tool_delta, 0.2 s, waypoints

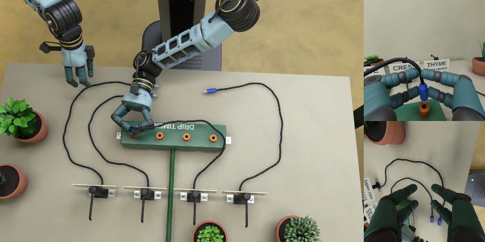R -290 940 409, -2 94 -34, 4 34 94, 26, tips 19 -21 131, 19 21 131, -19 21 131, -19 -20 131. L -147 933 233, -23 1 -97, -97 4 23, 1, tips 19 2 107, 19 -15 108, -19 -14 109, -19 12 107. Camera 1058, 0 96 28, 100 0 0

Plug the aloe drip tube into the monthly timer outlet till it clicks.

R499501500500500500499t500500499i500500500m500500500r500500500 L494500498500501505499t500494495i500511492m500512491r500489493
